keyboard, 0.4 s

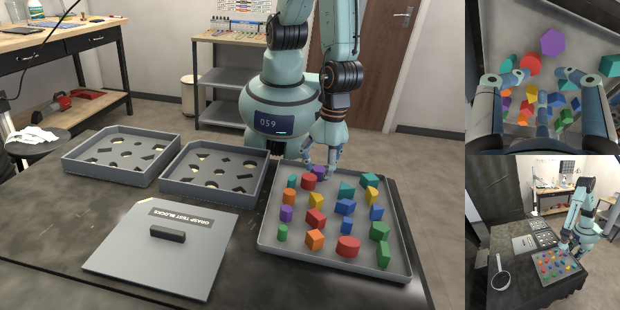R 251 450 696, -1 100 -1, 89 0 -45, 46, tips 0 -31 146, 27 15 146, -27 15 146. Base. Camera 1280, 1 51 86, 100 -3 0

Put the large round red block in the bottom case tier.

> a17 f3 w9 e22
